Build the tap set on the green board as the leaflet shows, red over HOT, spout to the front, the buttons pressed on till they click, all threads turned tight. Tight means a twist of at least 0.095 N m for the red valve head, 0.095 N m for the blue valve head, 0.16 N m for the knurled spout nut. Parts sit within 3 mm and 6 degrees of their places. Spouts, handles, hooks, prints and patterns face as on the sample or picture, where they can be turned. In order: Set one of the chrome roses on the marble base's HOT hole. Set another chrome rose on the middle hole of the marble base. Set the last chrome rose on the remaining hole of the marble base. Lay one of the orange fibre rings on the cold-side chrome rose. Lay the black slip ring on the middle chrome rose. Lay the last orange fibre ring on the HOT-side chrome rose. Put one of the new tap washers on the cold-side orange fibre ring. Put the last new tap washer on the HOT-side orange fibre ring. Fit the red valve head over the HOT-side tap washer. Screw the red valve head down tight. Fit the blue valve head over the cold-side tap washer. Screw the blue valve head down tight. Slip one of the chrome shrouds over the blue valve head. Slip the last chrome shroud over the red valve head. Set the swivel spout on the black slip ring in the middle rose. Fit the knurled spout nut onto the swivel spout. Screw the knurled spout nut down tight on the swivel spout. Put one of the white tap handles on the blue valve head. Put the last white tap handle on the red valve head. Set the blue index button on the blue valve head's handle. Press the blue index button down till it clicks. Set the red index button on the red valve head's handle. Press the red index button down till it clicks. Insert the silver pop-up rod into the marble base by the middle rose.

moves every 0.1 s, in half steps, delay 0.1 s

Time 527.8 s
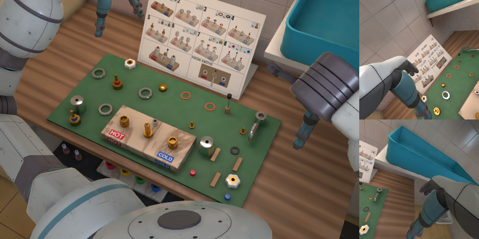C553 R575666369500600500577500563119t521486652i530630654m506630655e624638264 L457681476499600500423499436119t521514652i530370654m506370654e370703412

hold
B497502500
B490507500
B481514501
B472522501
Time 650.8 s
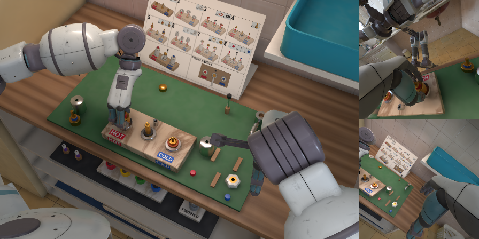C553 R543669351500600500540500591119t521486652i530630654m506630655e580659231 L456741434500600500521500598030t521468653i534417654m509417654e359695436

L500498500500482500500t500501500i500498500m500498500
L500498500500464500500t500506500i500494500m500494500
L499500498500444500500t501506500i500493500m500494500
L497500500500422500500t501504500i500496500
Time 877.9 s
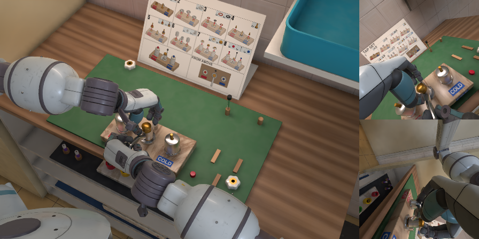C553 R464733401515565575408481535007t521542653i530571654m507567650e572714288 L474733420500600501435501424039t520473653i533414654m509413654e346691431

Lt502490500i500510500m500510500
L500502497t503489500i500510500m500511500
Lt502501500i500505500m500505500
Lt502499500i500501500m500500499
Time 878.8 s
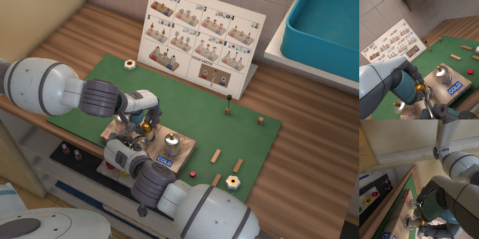C553 R464733401515565575408481535007t521542653i530571655m507567650e572714288 L474734419500600502435501424019t518464653i534424655m508424654e346691431

L500500500500512500500i497518494
L500500500500522500500
L500500500498530501500
L500500500498532501500
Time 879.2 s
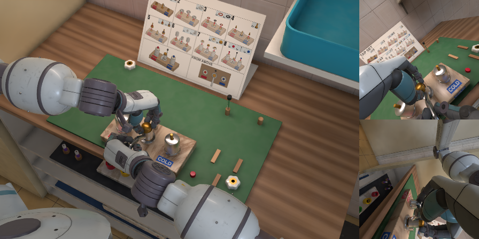C553 R464733401515565575408481535007t521542653i530571655m507567650e572714288 L474734419500600502427502431018t520463653i534424655m507425654e342691429

L502500499499530498500
L502500499499528498500t502469489i497517494m501513494
Rt502522493i499487495 L502498499499518498500t501466487i496518493m501514493
Lt499467488
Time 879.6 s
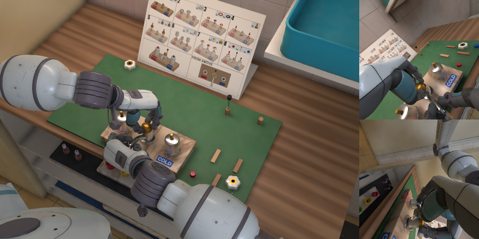C553 R463733401515565575408481535007t521542653i530571655m507567650e572714288 L474734420500600502415501448018t525463653i535423655m507426654e338691427

Lt498467488m500513494
Lt497467488
R499498496498496501500
R505498493498488501500 L502500496498500501500
R511498488500478500500 L502500496498498501500
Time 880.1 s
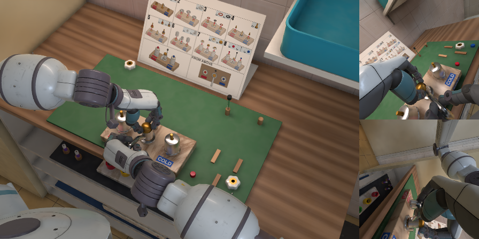C553 R464733401513565575408481533007t521542653i529572655m507568650e573711286 L474734419500600502414502448018t524463653i533423655m507426654e338691427

R517500486500474500500t502519493m500495498 Lt496467487
R520500486498472501500t501518494i500484494
R520500486498472501500t501516494 Lt495467488
R521498485498474501500i500481493m500493497
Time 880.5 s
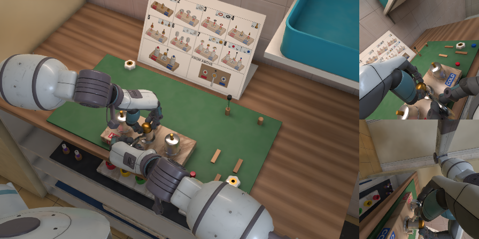C553 R466733400499565576403481516007t522545652i529577656m506570651e577694281 L474734419500600502415501447018t524463653i533422655m507426654e338691427

R520498486498484501500i500481493e503382485
R515498490t502519492i501479492m500497499e499432490 Lt493467488
Rt502520492i501477492e499472496
Rt502521492m501496499 Lt492469488m501512494
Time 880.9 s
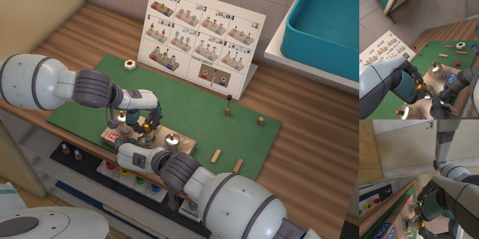C553 R468733399492565576402480507006t523547652i530578656m506570652e577681280 L474734419500600502415501447018t524463653i533421655m507426654e338690427

R502498490t501521492i499475491
Rm500495498
R495500491499504498500t501520492i498476491m500495498 Lt491470488i498519493m501511494
R488500492499512498500t501519492i498477491
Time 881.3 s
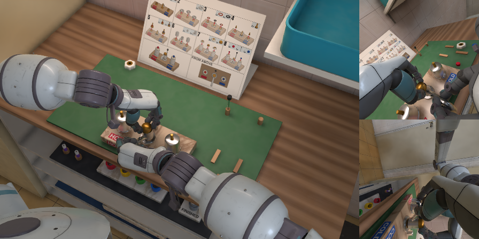C553 R468733399493565576402480508006t523548652i531578656m506570652e578683280 L474734420500600502416501446018t524463653i533421655m508426654e339691427

R483500496500520500500i499479492
R479498500500524500500t502520492i500481493m501496498e487624519 Lt490469488m500511495
R476498502500526500500t503522491e479612528 Lt491467487
R473498505501528502500t503524491i499483494e471592537
